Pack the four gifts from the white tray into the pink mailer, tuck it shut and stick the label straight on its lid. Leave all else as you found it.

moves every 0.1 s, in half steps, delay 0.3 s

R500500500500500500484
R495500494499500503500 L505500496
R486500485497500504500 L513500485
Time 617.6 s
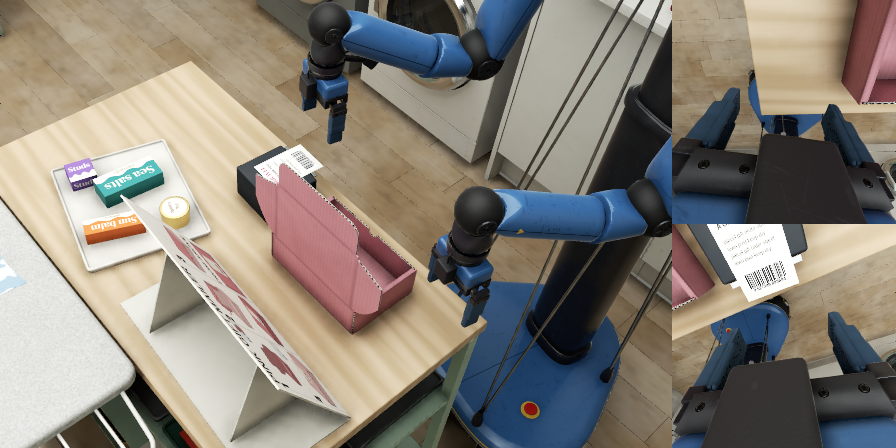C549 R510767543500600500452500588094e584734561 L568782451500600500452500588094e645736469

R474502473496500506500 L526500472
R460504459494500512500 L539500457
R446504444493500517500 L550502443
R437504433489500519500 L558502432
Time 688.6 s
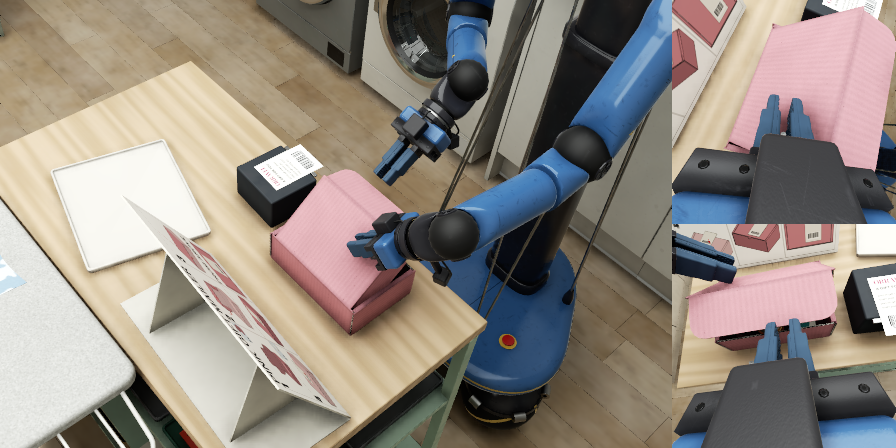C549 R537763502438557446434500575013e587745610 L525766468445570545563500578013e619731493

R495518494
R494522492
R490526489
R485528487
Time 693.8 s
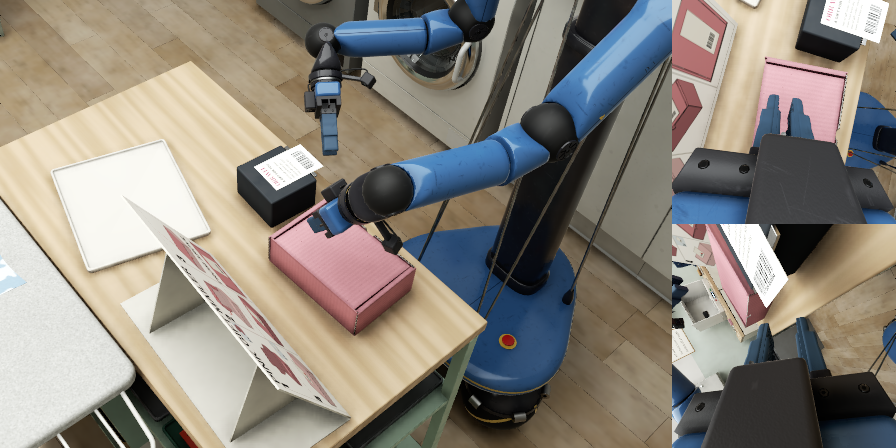C549 R514783542507545411502589545028e588746607 L509762476460582541572500570013e601719492

R470498530462526505500
R476498525471522505500
R485498516482516504500
R495498507491508504500
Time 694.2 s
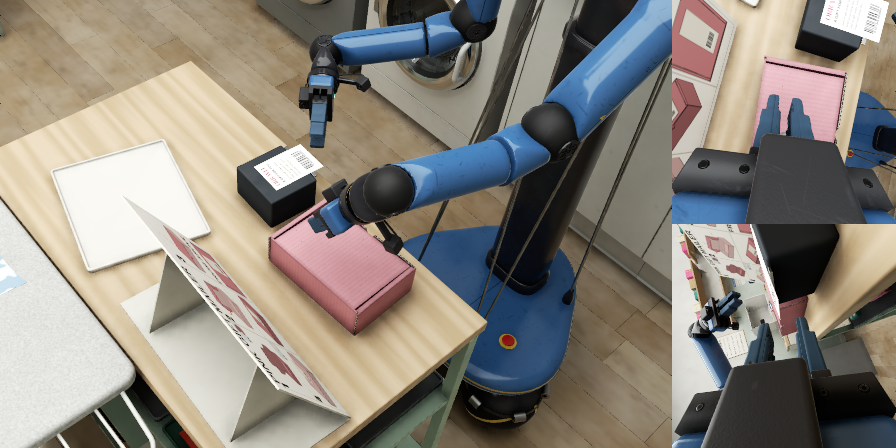C549 R507782549488514402507599513028e589746606 L509762476460582541572500570013e602719492

hold
hold
R498500487502500499500
R496500473
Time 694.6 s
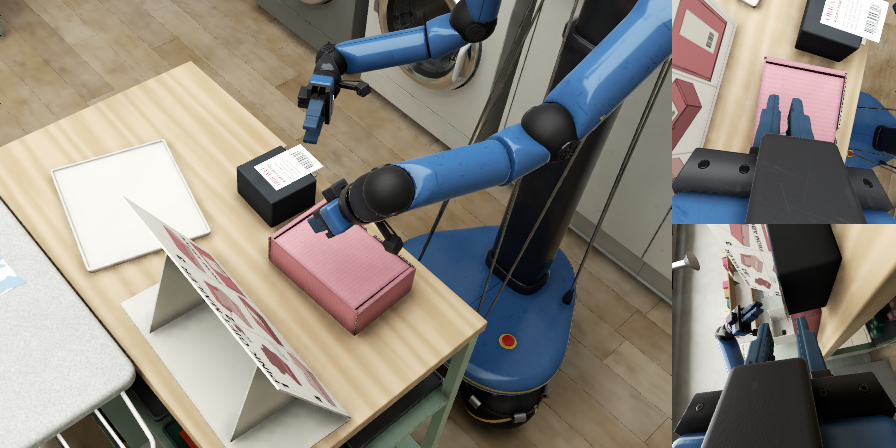C549 R505782551480505402505600504028e589746606 L509762476460582541572500570013e602719492

R493500461
R492502455501500497500
R492502460
R495500471500500500472
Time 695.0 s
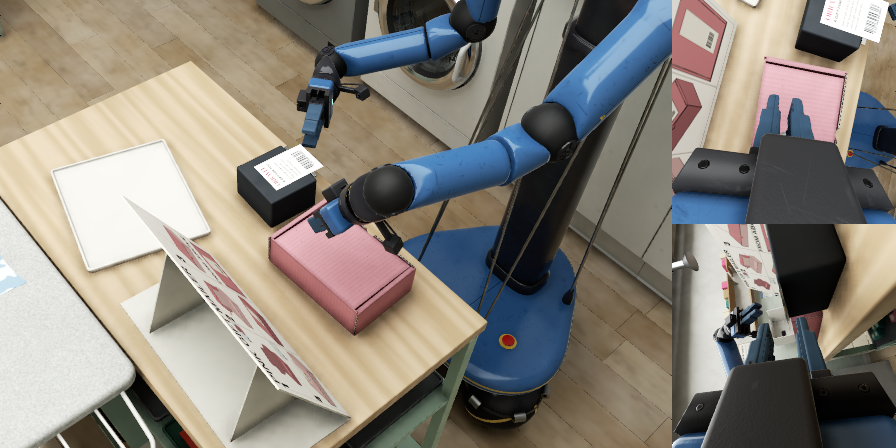C549 R504782546480505402505600504028e588746607 L509762476460582541572500570013e602719492

R498500486
R498500496
R499498498
hold
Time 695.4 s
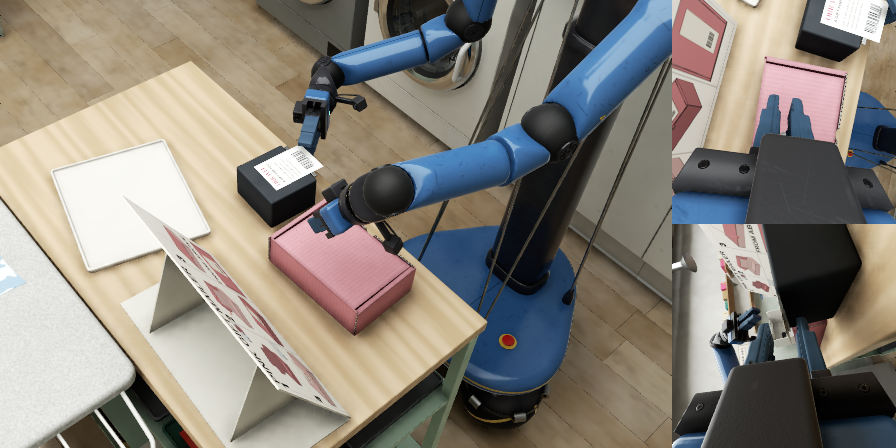C549 R503783539480506402506600505028e586746606 L509762476460582541572500570013e602719492

hold
hold
hold
hold
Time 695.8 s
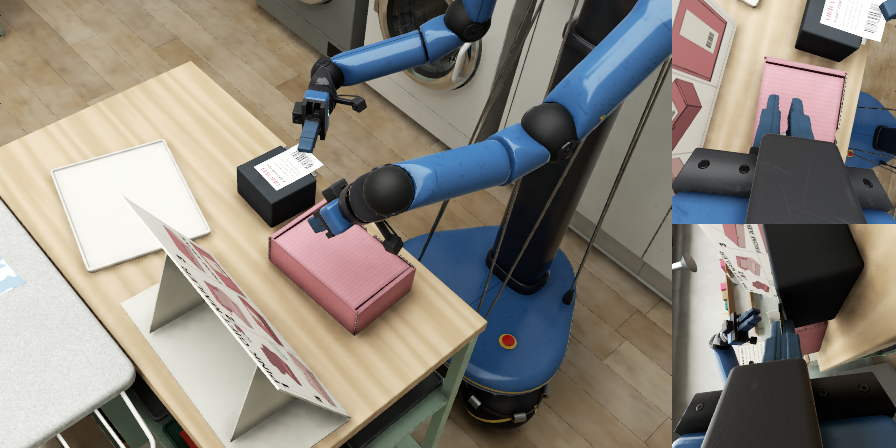C549 R503783539480506402506600505000e586746606 L509762476460582541572500570013e602719492

R501494502505500493500
R501486502513500485500
R500478500515500480500
R500470500516500477500
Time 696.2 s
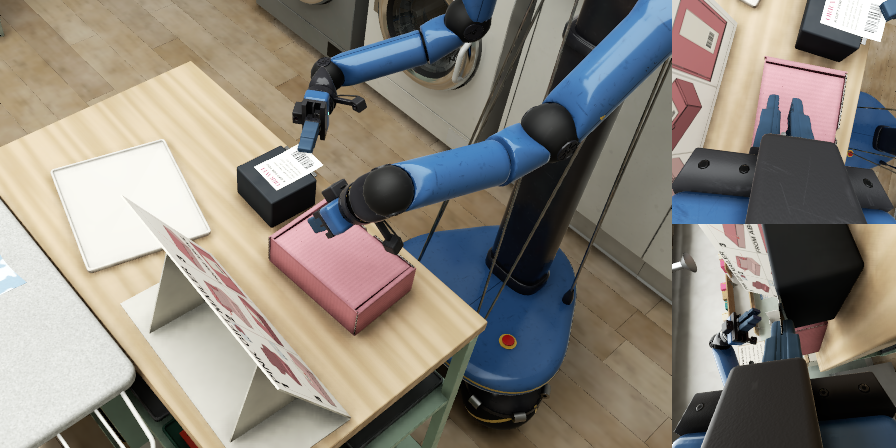C549 R503782539480508402508599507000e587746606 L509762476460582541572500570013e602719492

R497462499516500479500
R493452495514500482500
R489442490510500489500
R490438483
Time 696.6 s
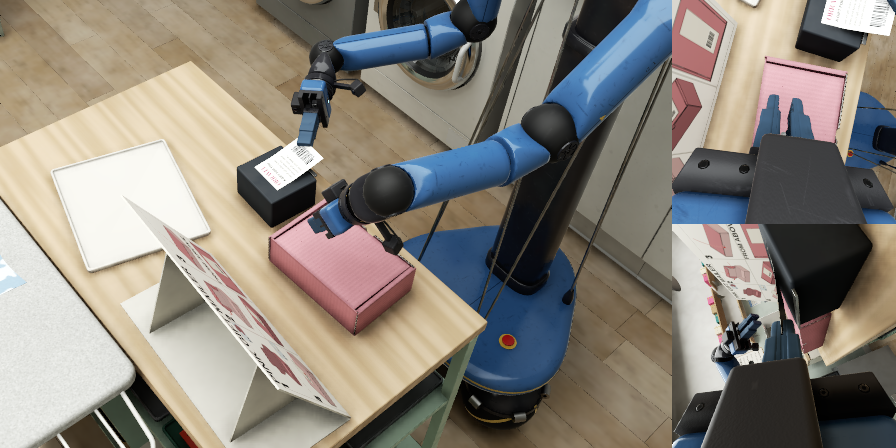C549 R502776539483523404524595519000e589746607 L509762476460582541572500570013e602719492

R509446458497498504500
R531458430491496509500
R545480410488494512500
R553500397487494515500
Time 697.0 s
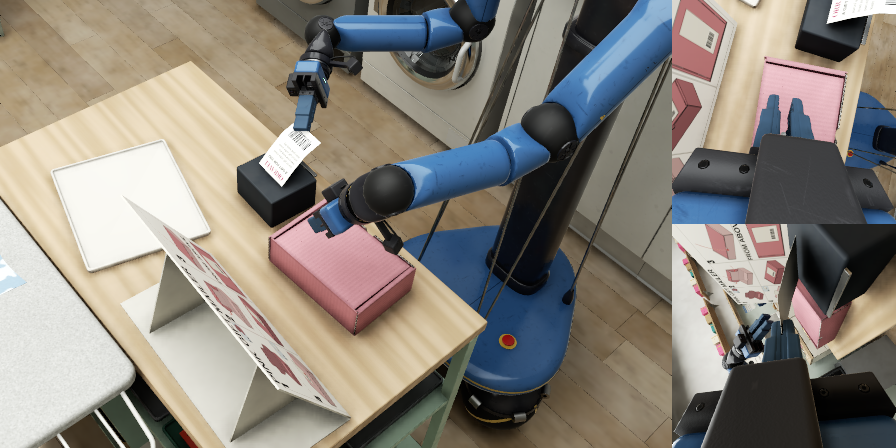C549 R501763533484527405528593522000e589746607 L509762476460582541572500570013e602719492

R554514394488494512500
R551522398491492509500
R548526406493492508500
R544526417495494504500
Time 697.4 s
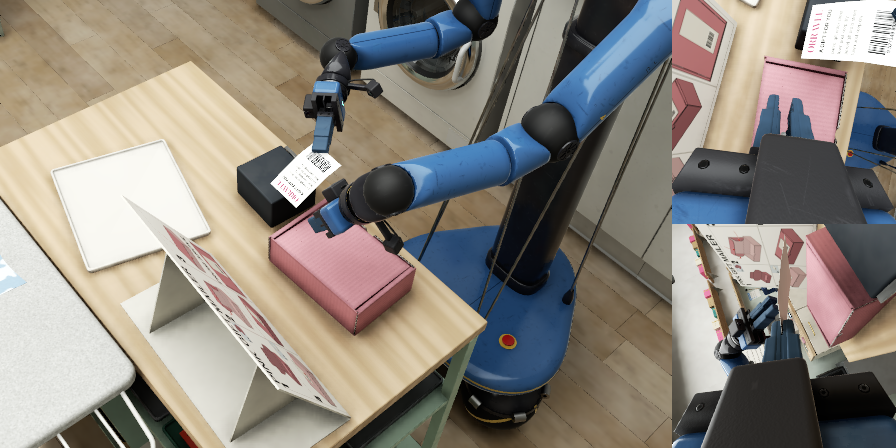C549 R512762511487518403518597515000e589746608 L509762476460582541572500570013e602719492

R532520438497496504500
R521514461
R509506482
R503502496
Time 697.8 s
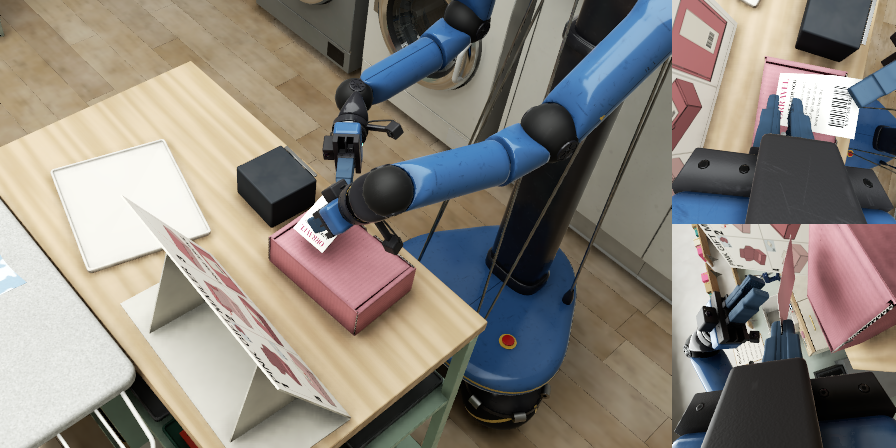C549 R522767493491514401513598512000e585746605 L509762476460582541572500570013e602719492

hold
hold
hold
R500512500
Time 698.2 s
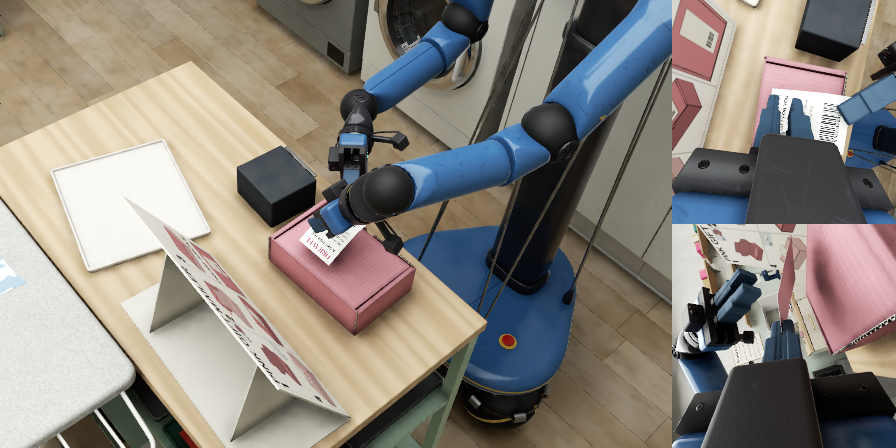C549 R523768490491513401513598512000e584745604 L509762476460582541572500570013e602719492

R500524500
R500526500502500499500
R500524500506500495500 L500502500
R502520499514498487500 L500512500
R503516501519498480500 L500526500
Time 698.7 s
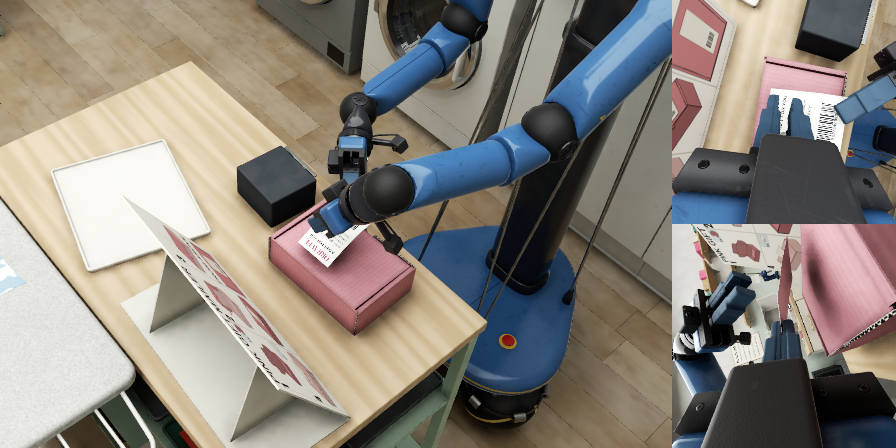C549 R523771490491514401513598512000e583745603 L509762476460582541572500570013e602719492

R501514502521500479500 L501548502
R501512502521502479500 L501562502
R501508502518500482500 L500558500
R501506502514500487500 L500546500
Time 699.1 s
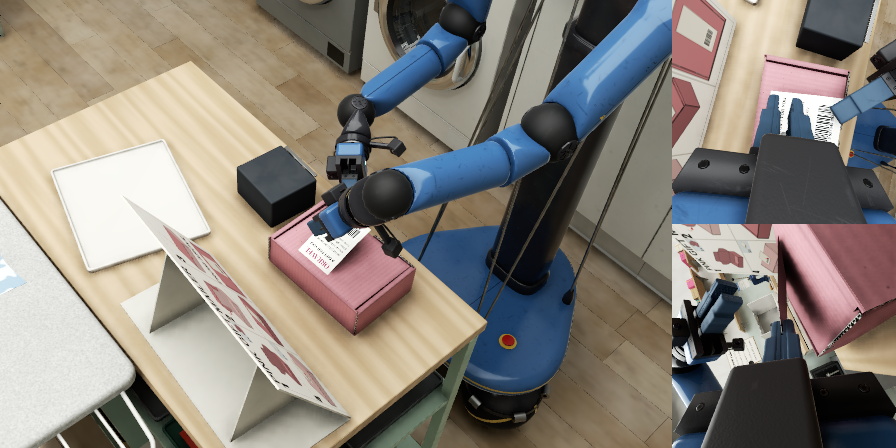C549 R523776491494525404524594523000e582745602 L509767476460582542572500570013e602719492

R500502500507500492500 L500536500
R500500500503500496500 L500528500
L502522499
R502498499500500500513 L503518501
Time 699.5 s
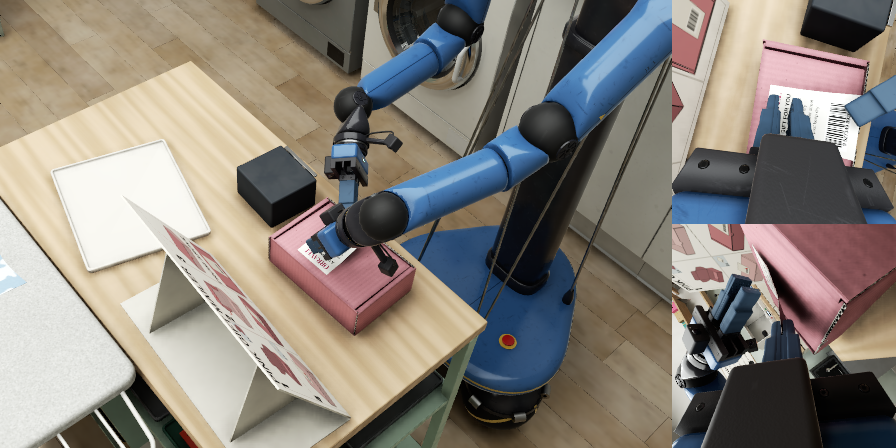C549 R523778491497538407535587534000e581745601 L509779477460581542572500570013e600718492

R503498501 L503514501
R504498503 L502514499499500498500
hold
hold
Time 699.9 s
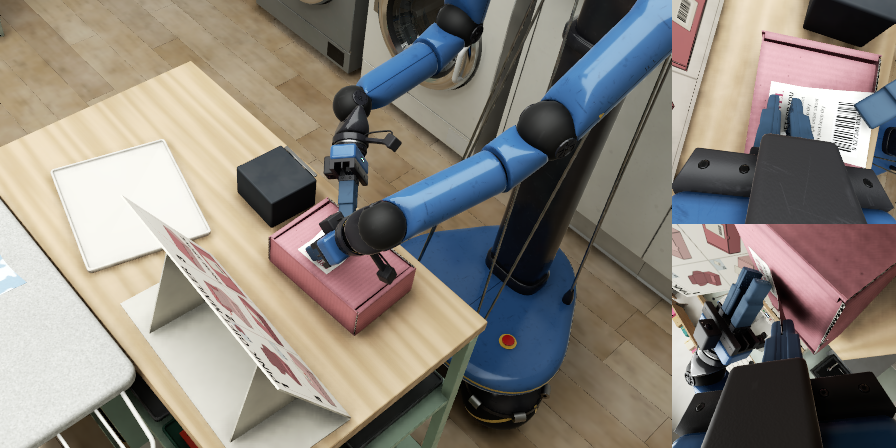C549 R523778491497538408536587535002e581745601 L509782477459581542572500570013e600717491

hold
hold
hold
hold
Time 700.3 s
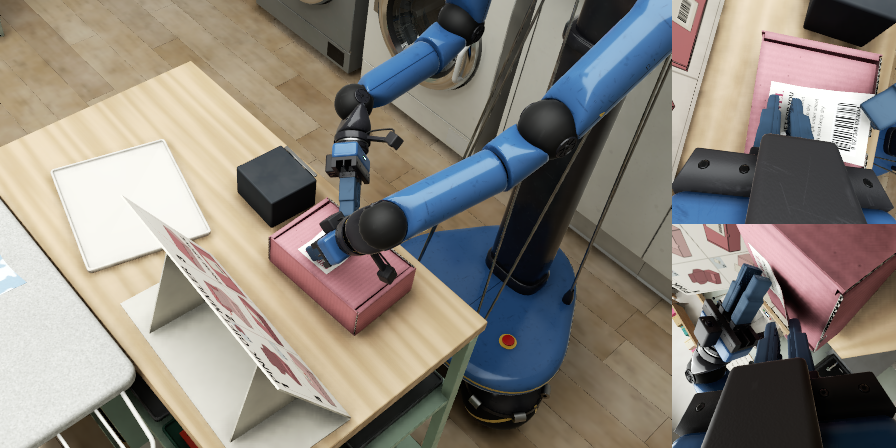C549 R524777491497538408536587535013e581745601 L509782477459581541572501570012e600717491

hold
R496502497
R496502495
hold
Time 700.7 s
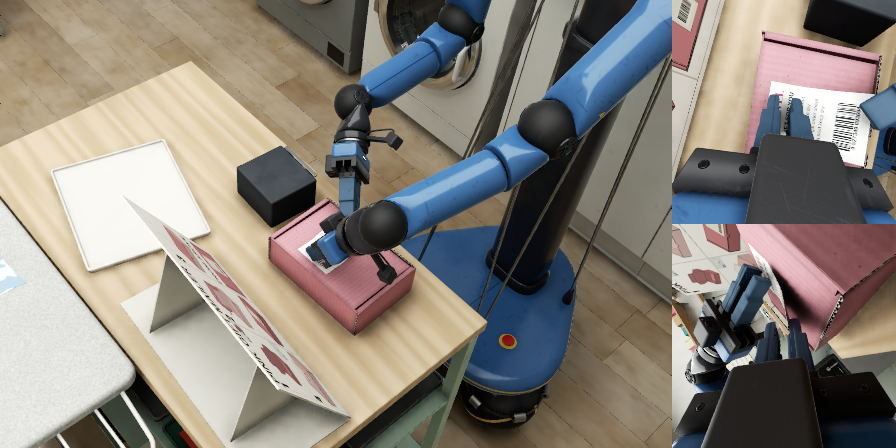C549 R524777491497538408536587535013e581745601 L509782477459581541572501570013e600717491

hold
hold
R508494507
R517484516
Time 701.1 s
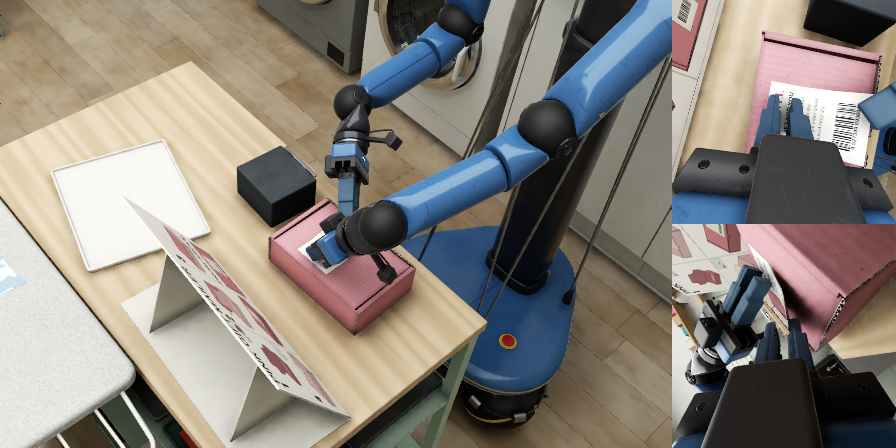C549 R523777491497538408536587535013e581745601 L509782476459581541572501570012e600717491

R524472522
R525458524500500500540 L503512501
R525440524500500500540 L503498501
R524424522500500500540 L504484503
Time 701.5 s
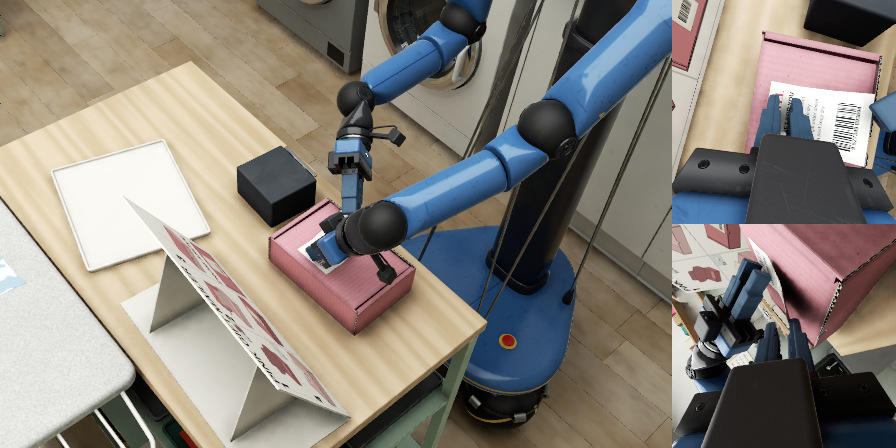C549 R526775494497538408536587535013e585746605 L509782476459581541572501570013e600717491

R524418522500500500540 L514476515
R524422522500500500540 L530482530
R519440517500498500540 L533498533
R514460511498498501540 L527514525
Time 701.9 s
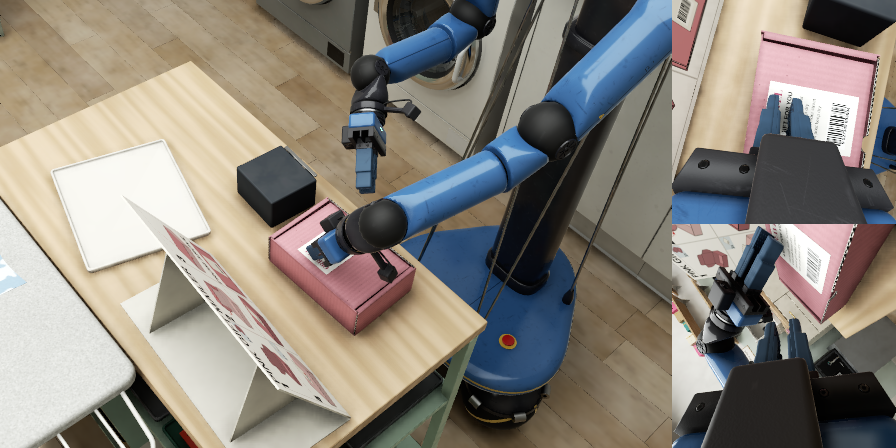C549 R531760499497539408536587535026e590745610 L509780477460582541572500570013e602721493

R504480505498500501532 L515524513
L504528503
L497518499
hold
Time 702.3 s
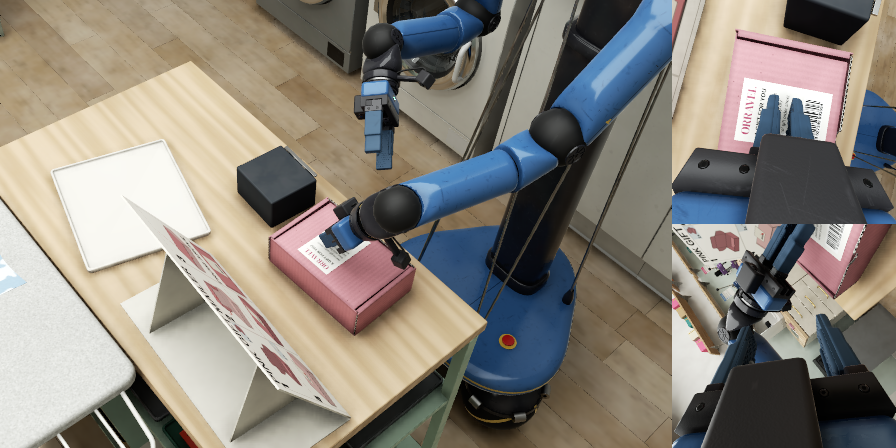C549 R535748503497538408535587535083e592745612 L516781483460582541572500570013e609727498

L500498500
L502486504
L513480514
L528486526
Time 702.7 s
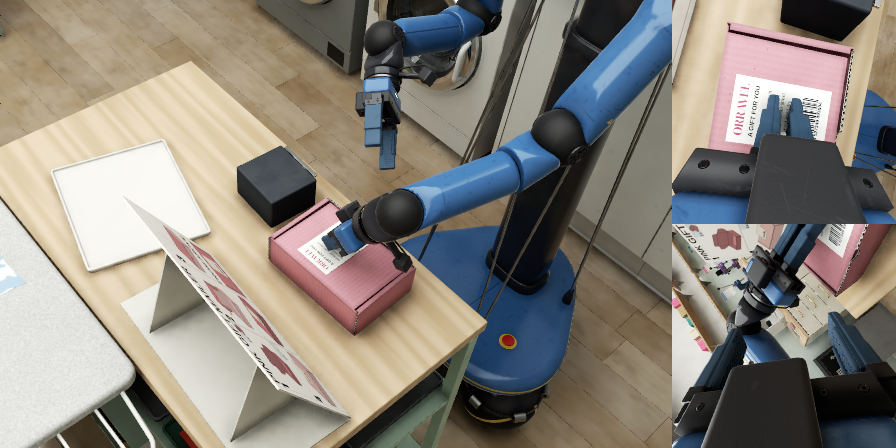C549 R535748503497538408535587535094e592745612 L516783483459582541572500570013e609727498

L533498531
L528508526
L516520515
L504526505
